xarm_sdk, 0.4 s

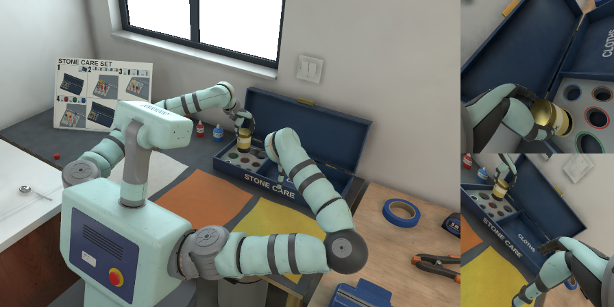R 460 -267 172, 0 0 -100, 100 0 0, 81, tips 13 -10 103, 18 89 104, 3 90 105. L 694 15 111, -1 0 -100, -91 42 1, 45, tips 13 -11 104, 19 -69 105, 3 -68 105. Base. Camera -350 -564 849, 70 43 -57, 54 -84 3
right.set_servo_cartesian([460.1, -267.0, 171.8, -179.8, -0.1, 90.0])
right.set_gripper_position(850)
right.move_thumb(12.6, -10.4, 103.3)
right.move_index(17.8, 89.0, 104.3)
right.move_middle(3.4, 89.6, 105.3)
left.set_servo_cartesian([694.2, 14.8, 110.9, 179.6, -0.1, -114.9])
left.set_gripper_position(474)
left.move_thumb(12.6, -10.8, 104.4)
left.move_index(18.6, -68.8, 105.3)
left.move_middle(3.1, -67.9, 105.2)
base.move(0.0, 0.0, 0.0)

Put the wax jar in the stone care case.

right.set_servo_cartesian([459.9, -266.5, 172.0, -179.8, 0.0, 90.0])
left.set_servo_cartesian([695.7, 12.5, 96.6, 179.9, -0.1, -114.8])
left.set_gripper_position(318)
left.move_thumb(14.4, -31.8, 100.4)
left.move_index(17.8, -54.4, 103.2)
left.move_middle(3.4, -60.8, 103.6)
